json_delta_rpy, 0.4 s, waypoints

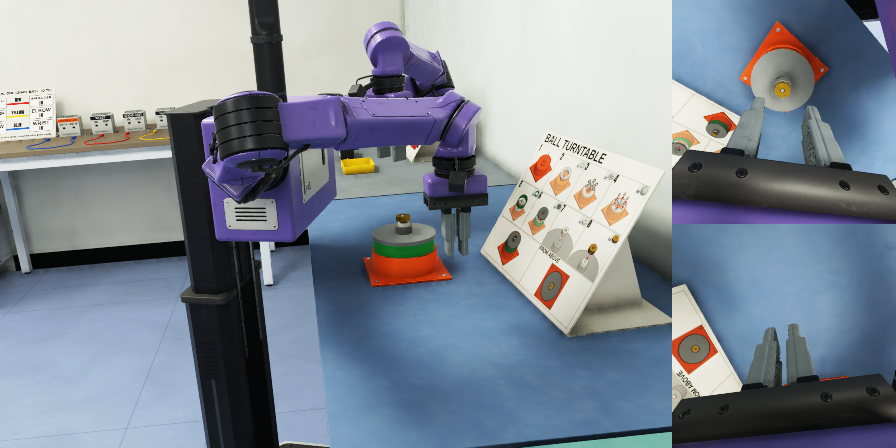R 443 -260 1012, 0 -1 -100, -95 -31 0, 12. L 295 -4 1119, 0 0 -100, -73 69 0, 42. Base. Camera 533 -1303 1385, -26 92 -30, 97 25 -7

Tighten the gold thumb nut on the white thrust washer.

{"right": {"position": {"x": -0.2, "y": -0.2, "z": 0.0}}, "left": {"position": {"x": -34.4, "y": -30.5, "z": 13.6}, "rotation": {"roll": 0.0, "pitch": 0.1, "yaw": 0.0}}, "base": {"forward": 0.1, "left": -0.1, "turn_left": 0.0}}
